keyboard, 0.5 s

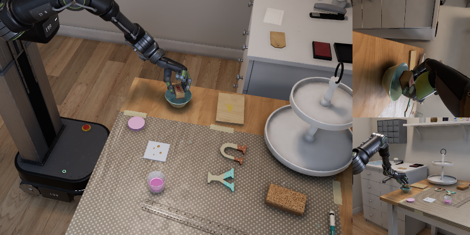R 28 885 962, 15 70 -70, 98 0 21, 29, tips 17 26 113, 25 70 114, 7 72 113, -12 48 55, -26 45 51. Camera 953, 1 73 68, 100 -2 0

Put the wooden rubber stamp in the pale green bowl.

> f28 x15 thumb -2 -2 1 index 1 2 0
